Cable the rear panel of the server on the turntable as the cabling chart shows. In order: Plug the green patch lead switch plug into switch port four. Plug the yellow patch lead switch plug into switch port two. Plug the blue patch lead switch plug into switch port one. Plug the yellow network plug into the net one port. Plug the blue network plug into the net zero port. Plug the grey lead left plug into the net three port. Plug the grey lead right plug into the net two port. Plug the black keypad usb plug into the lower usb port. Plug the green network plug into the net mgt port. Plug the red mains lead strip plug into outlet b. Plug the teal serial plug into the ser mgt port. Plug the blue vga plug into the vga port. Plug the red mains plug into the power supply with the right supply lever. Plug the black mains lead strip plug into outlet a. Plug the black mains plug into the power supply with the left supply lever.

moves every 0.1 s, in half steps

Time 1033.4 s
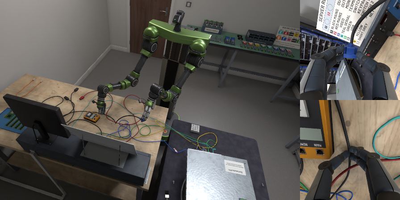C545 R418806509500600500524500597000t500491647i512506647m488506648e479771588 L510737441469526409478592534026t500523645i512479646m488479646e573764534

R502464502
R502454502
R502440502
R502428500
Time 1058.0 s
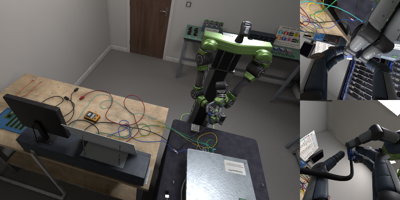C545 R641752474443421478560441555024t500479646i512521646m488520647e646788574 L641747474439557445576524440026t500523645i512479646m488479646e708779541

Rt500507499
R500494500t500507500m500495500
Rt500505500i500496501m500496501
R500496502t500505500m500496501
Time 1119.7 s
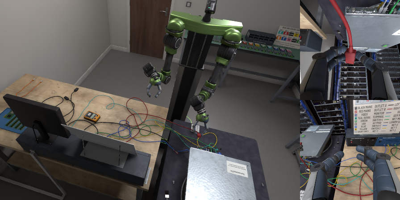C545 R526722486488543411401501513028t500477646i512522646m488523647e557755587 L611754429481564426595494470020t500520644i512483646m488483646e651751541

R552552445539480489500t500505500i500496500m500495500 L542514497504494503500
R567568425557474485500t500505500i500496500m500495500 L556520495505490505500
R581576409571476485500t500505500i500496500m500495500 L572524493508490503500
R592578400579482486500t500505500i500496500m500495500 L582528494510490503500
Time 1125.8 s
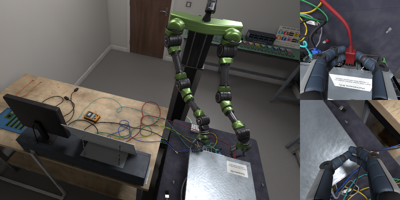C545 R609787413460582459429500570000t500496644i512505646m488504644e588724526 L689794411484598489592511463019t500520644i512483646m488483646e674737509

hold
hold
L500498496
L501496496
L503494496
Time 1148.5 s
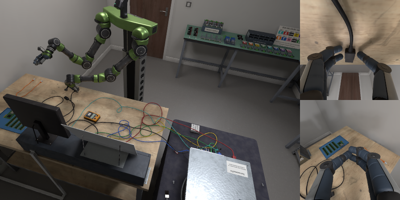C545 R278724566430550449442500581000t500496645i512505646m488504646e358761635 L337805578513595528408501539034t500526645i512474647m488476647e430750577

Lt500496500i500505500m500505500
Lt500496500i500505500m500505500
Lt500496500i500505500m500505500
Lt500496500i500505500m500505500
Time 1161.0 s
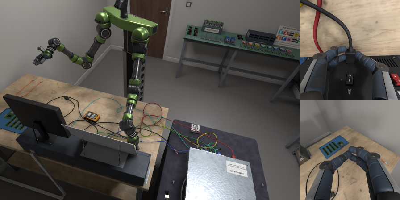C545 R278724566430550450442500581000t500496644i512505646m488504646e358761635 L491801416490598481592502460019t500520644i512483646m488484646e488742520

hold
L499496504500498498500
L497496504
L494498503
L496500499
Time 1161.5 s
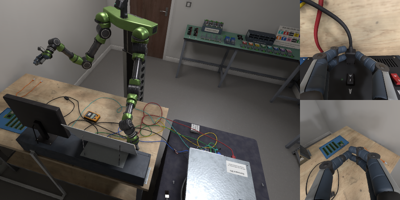C545 R278724566430550450442500581000t500496644i512505646m488504646e358761635 L491801416491598481592501461019t500520644i512483646m488484646e488742520

L498502496t500476490i500522490m500522489
Lt500480493i500519492m500519492
L500500498
Rt500502500 Lt500478491i500520491m500520491
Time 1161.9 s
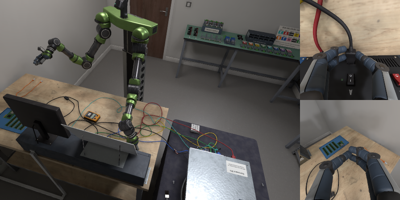C545 R278724566430550450442500581000t500496644i512505646m488504646e358761635 L490801415491598481592501461020t500521645i512484646m488485646e488741519

L500498502
hold
Rt500502499 Lt500475489i500522490m500522490
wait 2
Lt500478491i500520491m500520491
Lt500473488i500523489m500523489
L500498502t500470485i500526487m500526487
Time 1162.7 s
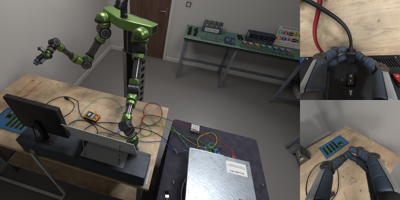C545 R278724566430550450442500581000t500496645i512505646m488504646e358761635 L490801415491598481592501461019t500521645i512484646m488485646e488741519

L500500500
hold
Lt500476490i500522490m500522490
Lt500477490i500521490m500521490
L500498500t500474489i500523489m500524489
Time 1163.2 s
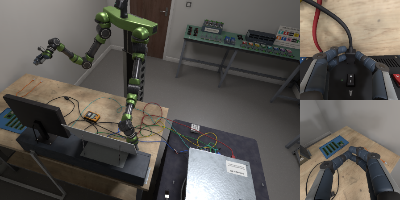C545 R278724566430550450442500581000t500496645i512505646m488504646e358761635 L490801415491598481592501461019t500520644i512484646m488485646e488740519

Lt500471486i500526487m500526487
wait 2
L502494500
Rt500501499 L504492501
L506490499
L508488499
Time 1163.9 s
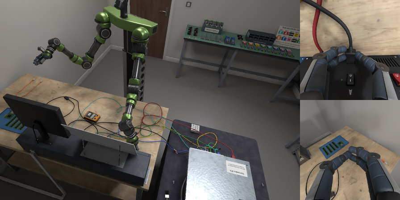C545 R278724566430550450442500581000t500496644i512505646m488504646e358761635 L490801415491598481592501461019t500520644i512484646m488485646e488740519

hold
L506490499498500500500
L504494500494496501500
L502498502488490503500
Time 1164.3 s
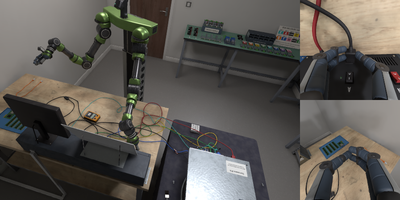C545 R278724566430550450442500581000t500496644i512505646m488504646e358761635 L491800415491598481592501461019t500520644i512484646m488484646e488741519

L500500502487488508500
L498500500485486510500
L498500500487486508500
L496502499486488504500
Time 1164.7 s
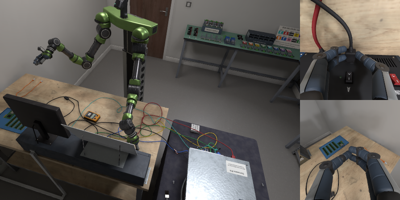C545 R278724566430550450442500581000t500496644i512505646m488504646e358761635 L490801414488596474594503467019t500520644i512484646m488484646e488744522

L496502499
L496500499494496499500
L498500498496498499500
hold
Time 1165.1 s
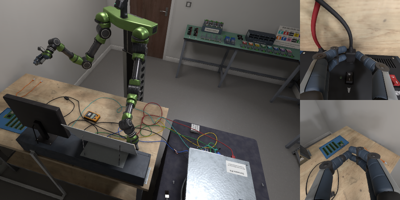C545 R278724566430550450442500581000t500496644i512505646m488504646e358761635 L490801414489595470595501470019t500520644i512484646m488484646e488745523

hold
L500498500
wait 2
L500498496
L497498492
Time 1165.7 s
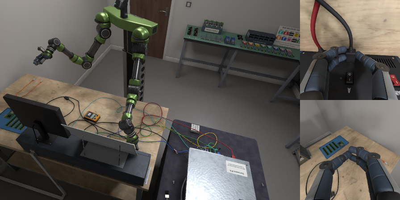C545 R278724566430550450442500581000t500496644i512505646m488504646e358761635 L490801414490595469595501470019t500520644i512484646m488484646e488746523

L497498488
L496498486
L496498484
L496498484
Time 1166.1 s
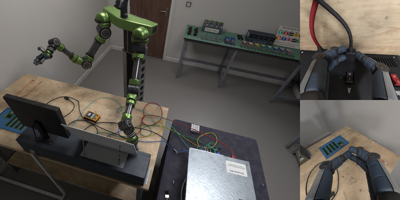C545 R278724566430550449442500581000t500496644i512505646m488504646e358761635 L489802413490595469595501470019t500520644i512484646m488484646e487744521

L494498485
L494498481
L493498479
L493498477t500469483i500524489m500524488
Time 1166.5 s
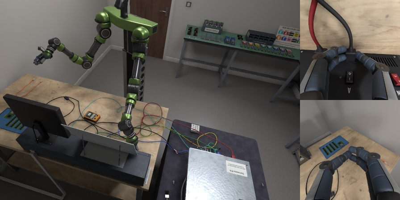C545 R278724566430550449442500581000t500496644i512505646m488504646e358761635 L489801412490595470596501471019t500520644i512483646m488484646e487741519

L493498477
Rt500502499 L495498476
hold
Rt500502500
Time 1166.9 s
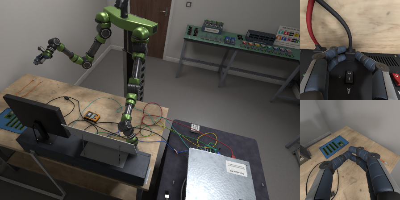C545 R278724566430550449442500581000t500496644i512505646m488504646e358761635 L489802411490595470596501471019t500519643i512482646m488483646e487739518

L494496483
hold
Rt500502499
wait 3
L495496489
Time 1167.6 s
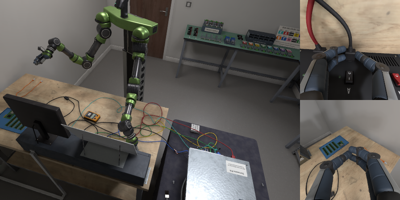C545 R278724566430550449442500581000t500496645i512505646m488504646e358761635 L489802411490595470596501470019t500519643i512482646m488483646e487739518

L495496495
L498496498
L498496500
L498496502
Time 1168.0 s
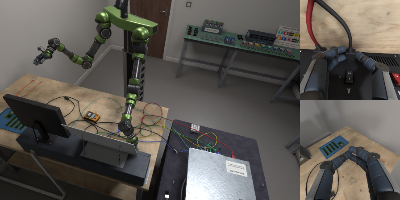C545 R278724566430550450442500581000t500496645i512505646m488504646e358761635 L489802411490595469595501470019t500519643i512482646m488483646e487741519

L496496502
L496496502
hold
hold
hold
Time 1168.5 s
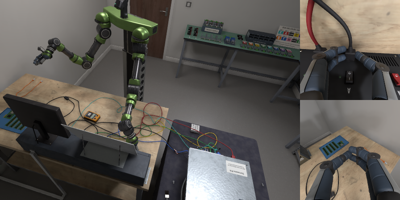C545 R278724566430550450442500581000t500496645i512505646m488504646e358761635 L489802412490595469595501470019t500519643i512482646m488483646e487743520

L499496504t500477489i500520492m500520492
Lt500492497i500507498m500507498
Lt500501500i500499500m500499500
Lt500502500i500498500m500498500
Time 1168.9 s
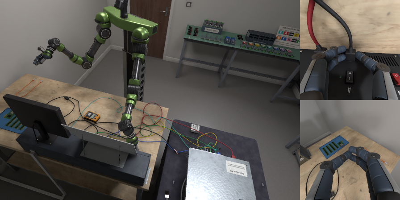C545 R278724566430550450442500581000t500496645i512505646m488504646e358761635 L489802412489594469595501470023t500522644i512481646m488482646e487743521

Lt500502500i500497500m500497500
L499496504t500503500i500496500m500496500
L501492508t500508500i500492500m500491500
L501486512t500508501i500492500
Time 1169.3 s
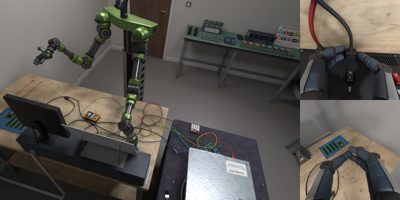C545 R278724566430550450442500581000t500496645i512505646m488504646e358761635 L489801412489594469595501470031t500526644i512477646m488478646e487743521

L504478516t500504501m500494500
Rt500501499 L507466521
L510438533
L516414546
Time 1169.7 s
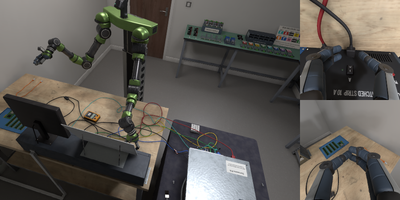C545 R278724566430550450442500581000t500496644i512505646m488504646e358761635 L490795415490594469596501470041t500530645i512471646m488472646e488747524

L517394558
L518390560
L514416547
hold
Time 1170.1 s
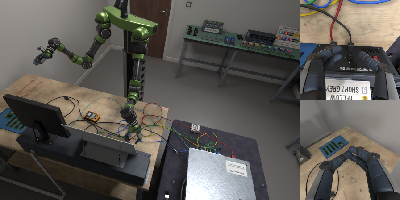C545 R278724566430550450442500581000t500496644i512505646m488504646e358761635 L492780423489594468595501470041t500530645i512471646m488472646e489752529

L504480514
hold
hold
hold
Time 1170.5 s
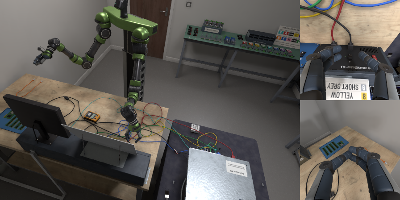C545 R278724565430550450442500581000t500496644i512505646m488504646e358761635 L492779424489594469595501470041t500530645i512471646m488472646e489752529

L474496521506506497500
L447492541513516494500
L407490564521530491500
L381486579529540488500
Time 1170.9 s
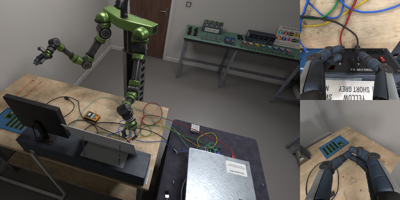C545 R278724566430550450442500581000t500496644i512505646m488504646e358761635 L483778430490597477592500461041t500530645i512471646m488472646e486753530

L364484591529546488500
L359482596527548489500
L357482598523548493500
L357482598522548495500
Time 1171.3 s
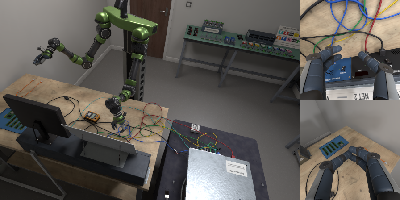C545 R278724566430550450442500581000t500496644i512505646m488504646e358761635 L461775445492599493580502439041t500530645i512471646m488472646e477755535

L357482598518546498500
L357484598514546500500
L355486599510546503500
L357486598508546503500
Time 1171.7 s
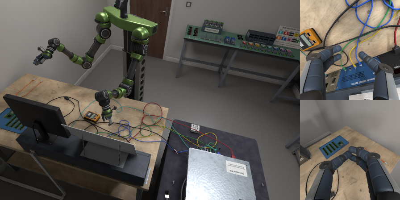C545 R278724566430550450442500581000t500496644i512505646m488504646e358761635 L438773461492600502562507422041t500530645i512471646m488472646e468757540

L357486600507546505500
L357488600505546507500
L359490602503544510500
L359492602501544512500
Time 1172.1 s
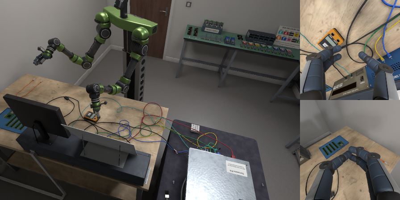C545 R278724566430550450442500581000t500496644i512505646m488504646e358761635 L415771476490599507541510409041t500530645i512471646m488472646e460758547

L362494604499542512500
Rt500502499 L362496604500542514500
L362498606498542514500
Rt500502500 L362502608498540516500
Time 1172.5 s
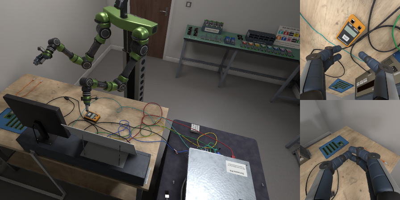C545 R278724566430550450442500581000t500496644i512505646m488504646e358761635 L393771492485598509518511402041t500530645i512471646m488472646e453759554

L364504609498540516500
L366508609498540518500
L369510611498540518500
L369514611498540518500
